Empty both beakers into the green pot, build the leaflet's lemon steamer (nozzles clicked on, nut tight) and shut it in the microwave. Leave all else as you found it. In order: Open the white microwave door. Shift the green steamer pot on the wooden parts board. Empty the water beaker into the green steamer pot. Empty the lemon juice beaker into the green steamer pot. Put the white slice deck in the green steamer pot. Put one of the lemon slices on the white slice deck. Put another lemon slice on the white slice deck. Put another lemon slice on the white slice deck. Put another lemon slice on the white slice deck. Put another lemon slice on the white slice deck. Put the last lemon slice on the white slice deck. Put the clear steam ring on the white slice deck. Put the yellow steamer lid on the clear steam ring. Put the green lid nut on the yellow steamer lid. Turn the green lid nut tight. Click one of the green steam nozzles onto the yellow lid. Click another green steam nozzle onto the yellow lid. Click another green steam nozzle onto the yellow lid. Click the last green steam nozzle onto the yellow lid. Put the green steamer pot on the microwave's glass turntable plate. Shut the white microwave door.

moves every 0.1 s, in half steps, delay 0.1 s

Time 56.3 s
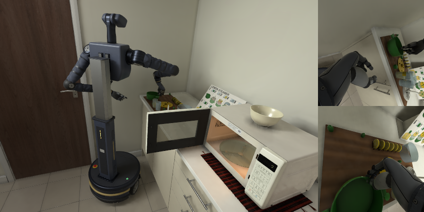C525 R513664668470595502592529474000t514541624i524551625m506553625r490543556l478542551e539583607 L427666639591518464478447418010t515470624i515436625m506456574r490460566l478461559e322621582

hold
R500502500
hold
hold
Rt508529486i496487494m499488494
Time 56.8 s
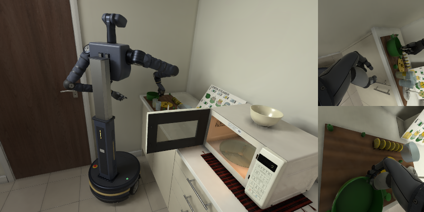C525 R513665668470595503592529474000t514541624i524551625m506553625r490543556l478542551e539584607 L427666638591518464478447418010t515470624i515436625m506456574r490460566l478461559e322621582

Rt503510496i499496498m500496498
Rt500499500i500501500m500501500
Rt500498500i500502500m500502500
Rt500498500i500504500m500503500
Rt500497500i500504500m500504500
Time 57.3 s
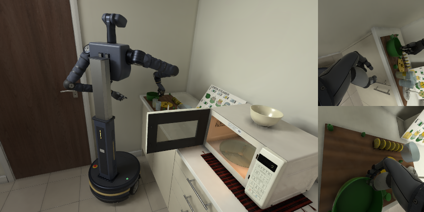C525 R513665668470595502592529474001t513538625i524553625m507555625r490543556l478542551e539584607 L427666638591518464478447418010t515470624i515436625m506456574r490460566l478461559e322621582

Rt501490499i500511500m500511500r500499502l501498502
Rt501492500m500508501r500498506l501497503
Rr500499504l500498505
hold
Rt501500500r500500502l500500502
